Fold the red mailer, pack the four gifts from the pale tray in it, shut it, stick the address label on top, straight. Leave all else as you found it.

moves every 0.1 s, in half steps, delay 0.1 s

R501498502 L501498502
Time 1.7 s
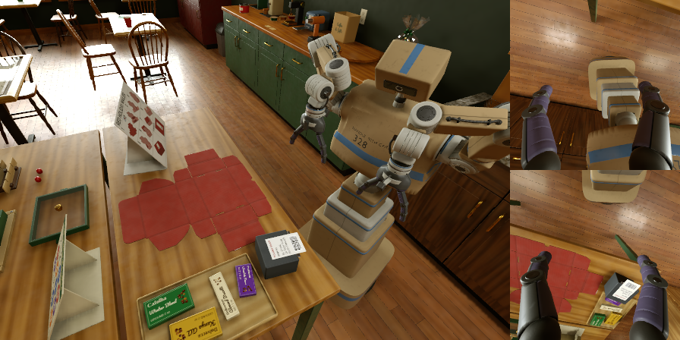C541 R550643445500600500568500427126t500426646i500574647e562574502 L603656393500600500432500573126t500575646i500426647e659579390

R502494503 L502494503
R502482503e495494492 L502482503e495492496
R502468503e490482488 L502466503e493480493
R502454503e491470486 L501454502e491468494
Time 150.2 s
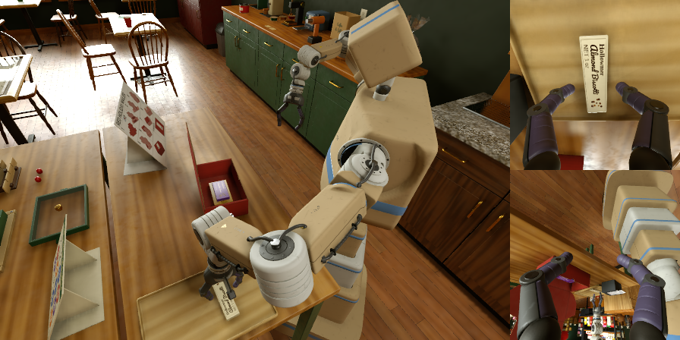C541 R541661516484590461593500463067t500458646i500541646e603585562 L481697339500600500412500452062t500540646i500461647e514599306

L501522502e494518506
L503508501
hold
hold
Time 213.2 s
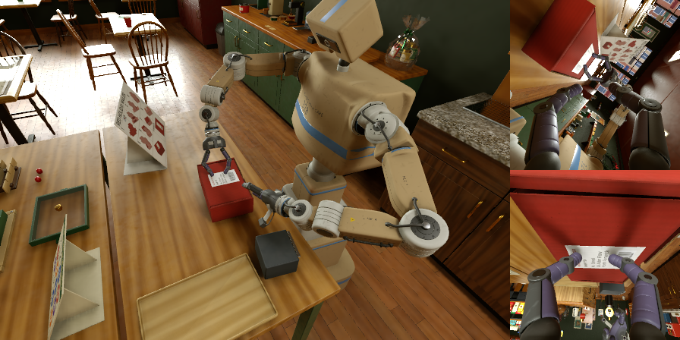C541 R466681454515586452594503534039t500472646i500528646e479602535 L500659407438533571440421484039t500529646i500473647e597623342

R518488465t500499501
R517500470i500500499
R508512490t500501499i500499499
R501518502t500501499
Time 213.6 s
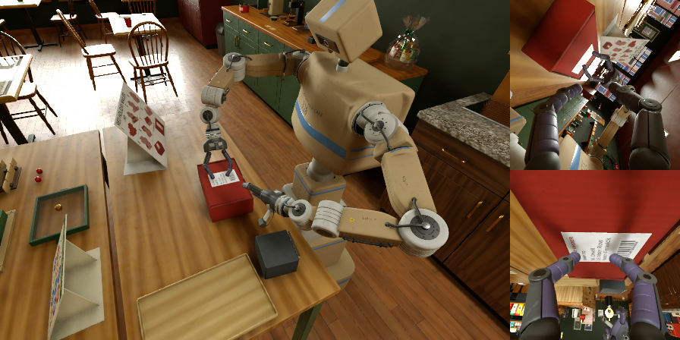C541 R468680448515587452594502534043t500470647i500529647e480603531 L500659407438533571440421484039t500529646i500473647e597622342

R503518505
R503518505
hold
Ri500499501
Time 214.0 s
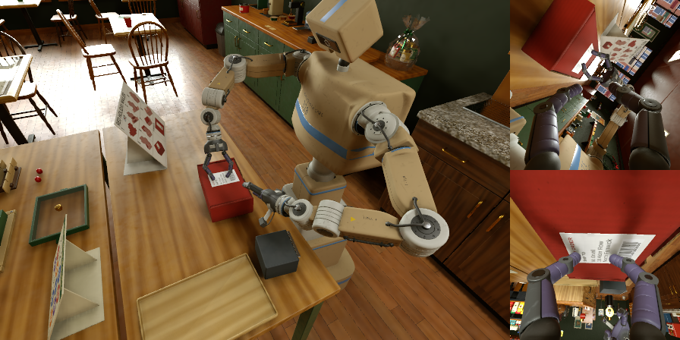C541 R468681448515586451594503534042t500471646i500529646e480603531 L500659408438533571440421484039t500529646i500473647e597623342

R503514505
R503504505
R504492502i500498502
R511488484
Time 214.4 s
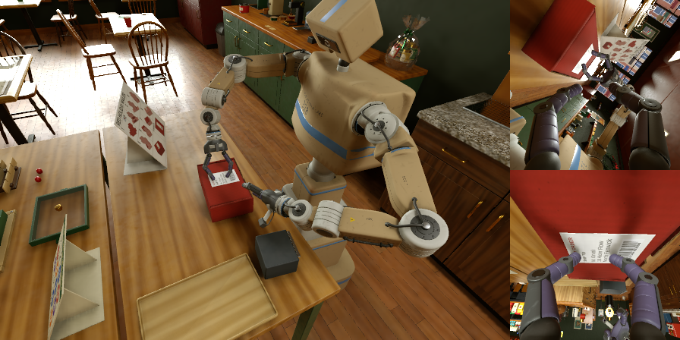C541 R468681448515586452594503534042t500471646i500529647e480603531 L500659407438533571440421484039t500529646i500473647e597623342

R518488465
R515500471i500500499
R507512488
R502518503
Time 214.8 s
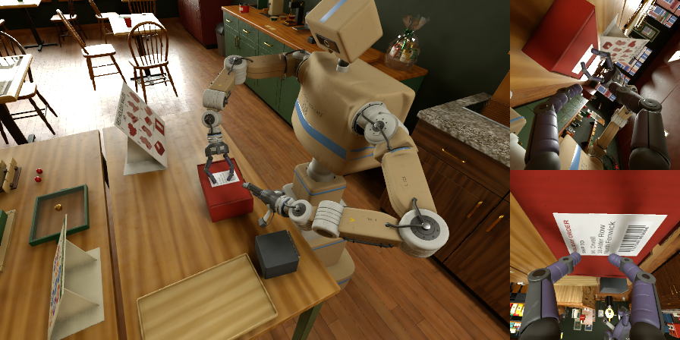C541 R470681443515586452594502534040t500471646i500528647e482603525 L500659407438533571440421484039t500529646i500473647e597622342

R502516506
R502518506
hold
Ri500500501
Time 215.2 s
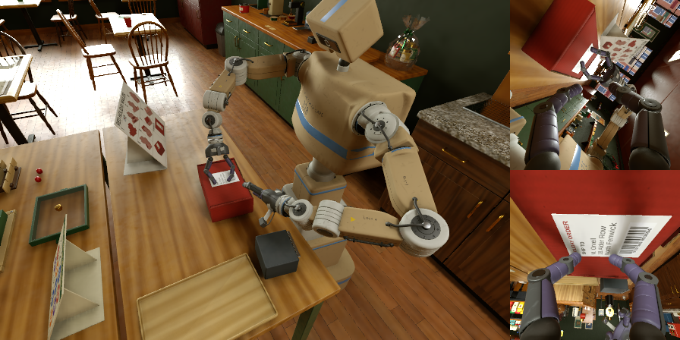C541 R470681442515586451594503534041t500472645i500529646e481604526 L500659408438533571440421484039t500529646i500473647e597623342

Rt500499501
hold
Ri500500502
hold
Ri500499502
R502514506t500491501i500507502
R502504506t500486501i500511502
R501486509t500484501i500514501
R498446523t500487501i500515501e493458519
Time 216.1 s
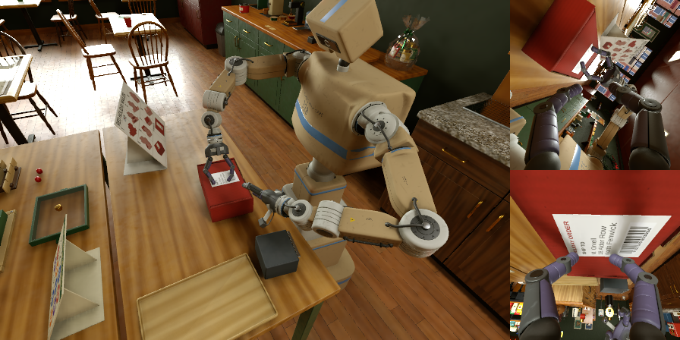C541 R470680443515586452594502534059t500460647i500535647e481603526 L500659407438533571440421484039t500529646i500473647e597623342

R492406540t500497500i500507500
R487406572t500504499i500499499
R486430597i500496499
R480450614t500504499
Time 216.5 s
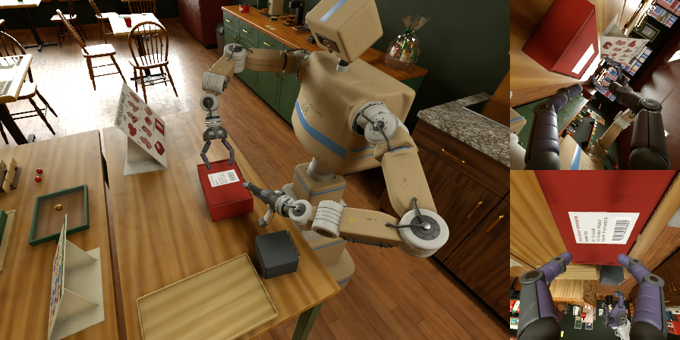C541 R467664456514586452594503533064t500459646i500540647e480592540 L500659408438533571440421484039t500529646i500473647e597622342

R481464619t500502500
R481468623
R484470619
R486474604
